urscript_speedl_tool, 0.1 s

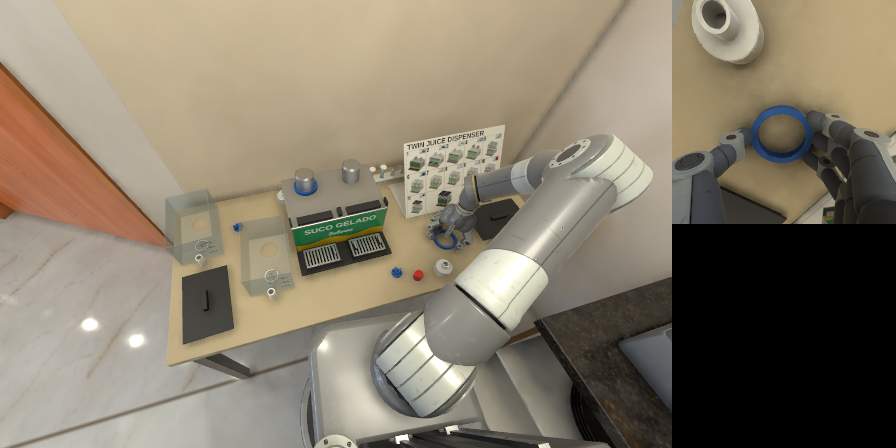R 421 897 559, -1 100 1, -75 -2 66, 78, tips 0 -55 176, 30 37 178, 0 47 178, -30 38 178. Base. Camera 920, 0 82 57, 100 0 0

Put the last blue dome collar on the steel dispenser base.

speedl(in_tool([0.005, 0.007, -0.096, 0.00, 0.00, 0.00]), a=5)
rq_move(148)
set_thumb([0.000, 0.000, 0.000])
set_index([0.000, 0.000, 0.000])
set_middle([0.000, 0.000, 0.000])
set_ring([0.000, 0.000, 0.000])
set_base([0.000, 0.000, 0.00])
